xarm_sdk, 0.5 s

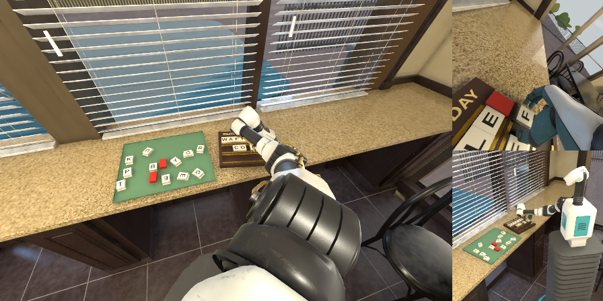R 233 -727 37, 0 0 -100, -82 -58 0, 50, tips 15 14 124, 24 79 125, 6 80 126, -10 40 65, -21 39 60. Base. Head -56 46. Camera 36 -74 676, 39 -57 -72, -83 -56 0
arm.set_servo_cartesian([233.5, -727.1, 36.5, -179.9, 0.1, -54.6])
arm.set_gripper_position(442)
arm.move_thumb(14.6, 14.4, 124.1)
arm.move_index(24.3, 79.2, 125.5)
arm.move_middle(6.3, 79.6, 125.8)
arm.move_ring(-9.9, 39.7, 65.1)
arm.move_little(-21.4, 39.0, 59.5)
base.move(0.0, 0.0, 0.0)
head.move(-56.0, 45.9)

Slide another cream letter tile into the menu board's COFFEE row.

arm.set_servo_cartesian([262.9, -703.7, 36.5, -179.8, 0.1, -54.6])
arm.set_gripper_position(443)
arm.move_thumb(15.1, 13.9, 124.1)
arm.move_index(24.3, 79.4, 125.5)
arm.move_middle(6.3, 80.1, 125.8)
arm.move_ring(-9.9, 40.7, 66.1)
arm.move_little(-20.8, 39.4, 59.8)
base.move(0.0, 0.1, 0.0)
head.move(-55.9, 45.8)
